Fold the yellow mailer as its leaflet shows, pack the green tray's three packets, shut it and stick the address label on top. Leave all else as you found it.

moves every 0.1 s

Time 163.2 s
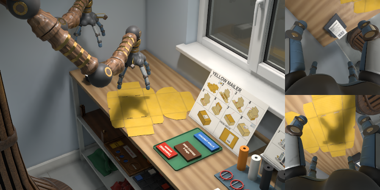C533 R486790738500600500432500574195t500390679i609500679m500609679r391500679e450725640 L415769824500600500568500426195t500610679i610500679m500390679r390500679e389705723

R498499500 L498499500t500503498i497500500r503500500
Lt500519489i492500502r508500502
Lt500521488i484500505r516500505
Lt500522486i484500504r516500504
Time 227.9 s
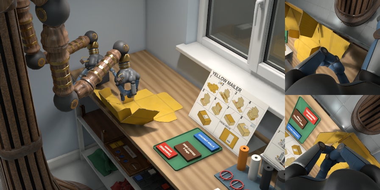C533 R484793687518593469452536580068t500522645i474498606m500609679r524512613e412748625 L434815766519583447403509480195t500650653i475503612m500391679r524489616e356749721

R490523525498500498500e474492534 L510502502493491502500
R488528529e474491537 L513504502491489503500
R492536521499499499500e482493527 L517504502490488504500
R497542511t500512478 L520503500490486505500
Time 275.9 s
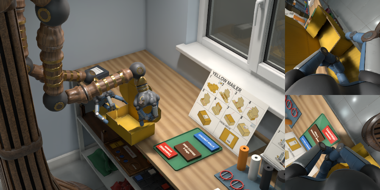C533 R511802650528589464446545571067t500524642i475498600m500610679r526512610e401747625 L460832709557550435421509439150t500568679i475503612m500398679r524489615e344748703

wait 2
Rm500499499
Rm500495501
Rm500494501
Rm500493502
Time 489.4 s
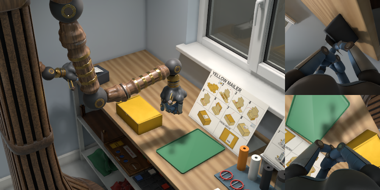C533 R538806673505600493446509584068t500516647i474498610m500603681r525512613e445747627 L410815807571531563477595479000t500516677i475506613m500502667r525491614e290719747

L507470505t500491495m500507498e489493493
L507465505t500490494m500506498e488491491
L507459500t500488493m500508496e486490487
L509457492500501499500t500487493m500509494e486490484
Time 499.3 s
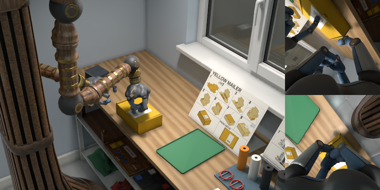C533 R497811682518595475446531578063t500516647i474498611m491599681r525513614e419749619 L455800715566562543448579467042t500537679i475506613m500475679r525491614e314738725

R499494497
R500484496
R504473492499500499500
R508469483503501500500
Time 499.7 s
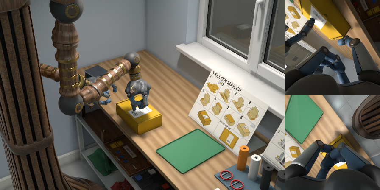C533 R498803680519595474446532578064t500516648i474498610m493599681r525513614e419749619 L455801715566562543448579467042t500537679i475506613m500475679r525491614e314738725

R515479468507503501500
R521491455510505501500
R523497451512505502500
R521498455511505502500e484497498
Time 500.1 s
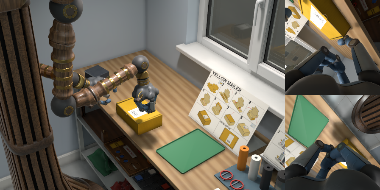C533 R507799662514598489451517586063t500516647i474498611m493599681r525513614e412748615 L455800715566562543448579467042t500537679i475506613m500475679r525491614e314738725

R517498465508504501500
R512498476506503500500
R506500487
hold
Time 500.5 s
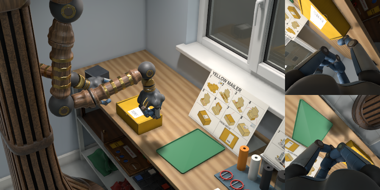C533 R512798653513599496454510588064t500516648i474498610m493599681r525513614e409747615 L455801715566562543448579467042t500537679i475506613m500475679r525491614e314738725

hold
hold
hold
hold
R498499500
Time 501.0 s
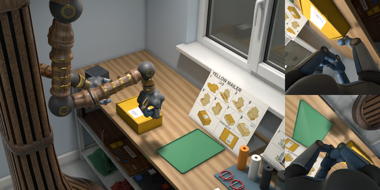C533 R512798653513599496454510588063t500516647i474498610m493599681r525513614e409747615 L455800715566562543448579467042t500536679i475506613m500475679r525491614e314738725

hold
hold
hold
Rt500487512i513502531m505457502r488497527
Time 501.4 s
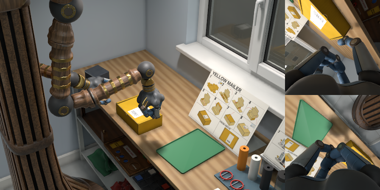C533 R512798653513599495454510588063t500516647i474498611m493598681r525513614e409747615 L455801715566562543448579467042t500537679i475506613m500475679r525491614e314738725

Rt500445531i565501567m507450500r440491563
Rt500440530i572501564m507462499r429489561
Rt500446517i570502541m503488495r440490537
Rt500464505i546503511m501505496r455492511
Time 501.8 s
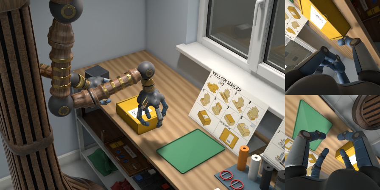C533 R512798653513599495454510588083t500452679i544498678m500554680r459503676e409747615 L455801715566562543448579467042t500537679i475506613m500475679r525491614e314738725

Rt500482501i525502503m500513498r474497504
Rt500481500i523502501m500517499r473498502
Rt500483498i521501500m500518499r477499500
Rt500479499i522500500m500519500r478499500
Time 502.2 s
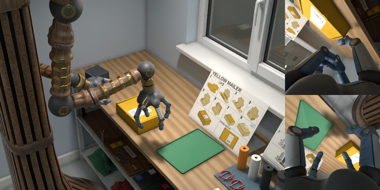C533 R512798653513599495454510588126t500427679i572500679m500573679r428500679e409747615 L455801715566562543448579467042t500537679i475506613m500475679r525491614e314738725

Rt500481499i520500499m500519500r479500499
Rt500480500i519500500m500519500r480500500
Rt500482500i518500500m500518500r482500500 Lt500527501i527497541m500462501r473505540
Rt500482500i514500500m500518500r486500500 Lt500539500i582499565m500453500r418504564
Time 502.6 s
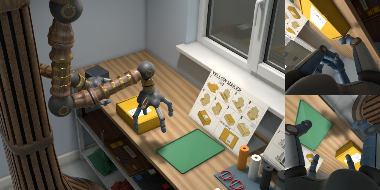C533 R512798653513599495454510588168t500405679i593500679m500593679r406500679e409747615 L455801715566562543448579467052t500541680i477506620m500470680r523491620e314738725

Rt500488501i511500501m500516500r490500501 Lt500541500i596496559m500447499r404505559
Ri510500500r490500500 Lt500525500i585495531m500464498r418503531
Rt500496500i509500499r491500499 Lt500522500i550495507m500471498r444506506
Rt500496499i505500499m500501500 Lt500517498i539497500m500478499r466505500
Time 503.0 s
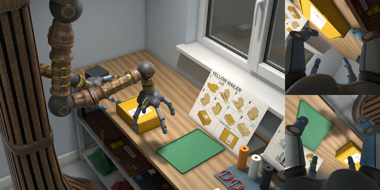C533 R512798653513599495454510588195t500393680i607500679m500609679r393500679e409747615 L455801715566562543448579467149t500584682i574502680m500415679r426496680e314738725

Rt500496499 Lt500523497i527498499m500481500r470504499
Rt500499499r499500500 Lt500518498i521499499m500487500r480501499
Lt500512499i513500499m500491500r488500500
Rt500501500 Li510500499m500493499r491500499
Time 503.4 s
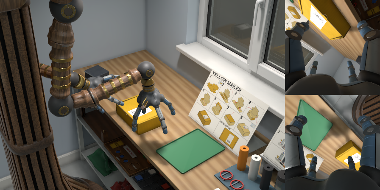C533 R512798653513599495454510588195t500390679i609500679m500609679r390500679e409747615 L455801715566562543448579467195t500609679i606500679m500394679r395500679e314738725

hold
Lt500501500m500498500
Lr499500500
hold
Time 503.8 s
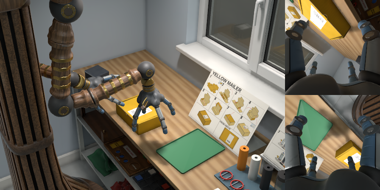C533 R512798653513599495454510588195t500390679i609500679m500609679r390500679e409747615 L455801715566562543448579467195t500610679i610500679m500390679r390500679e314738725

hold
Lt500499500
hold
hold
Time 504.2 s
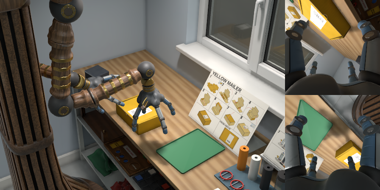C533 R512798653513599495454510588195t500390679i609500679m500609679r390500679e409747615 L455801715566562543448579467195t500610679i610500679m500390679r390500679e314738725

done
